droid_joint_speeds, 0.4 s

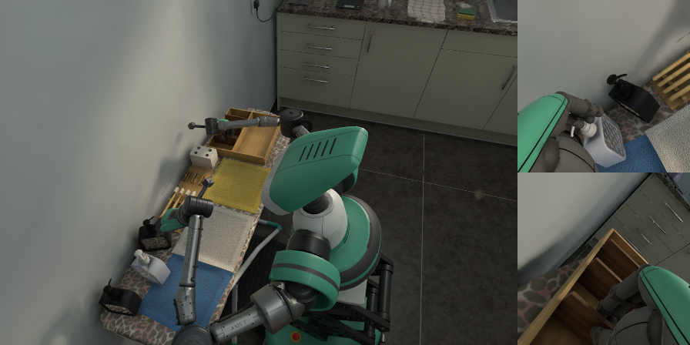R joints 88 56 -76 77 -142 101 -80, 602 -484 813, -3 -13 -99, 11 -99 13, 0, tips 15 39 124, 20 55 125, 4 54 125, -13 52 121, -28 51 109. L joints 108 51 -68 125 70 -98 69, 484 121 992, 0 0 -100, -100 0 0, 96, tips 15 12 123, 21 -106 124, 4 -106 125, -13 -107 122, -28 -104 102. Torso joints 148. Base. Camera 48 550 1903, 23 -61 -76, -95 -30 -5

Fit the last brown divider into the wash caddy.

[0.04, 0.03, 0.02, 0.05, 0.01, 0.06, -0.02, 1.00, -0.003, -0.014, 0.007, 0.001, 0.010, 0.004, -0.001, 0.004, 0.002, 0.000, 0.006, 0.001, 0.000, 0.000, 0.000, 0.00, 0.02, 0.01, 0.02, 0.01, 0.00, 0.00, 0.00, 0.000, 0.000, 0.000, 0.000, 0.000, 0.000, 0.000, 0.000, 0.000, 0.000, 0.000, 0.000, 0.000, 0.000, 0.000, 0.000, 0.000, 0.000, 0.000]
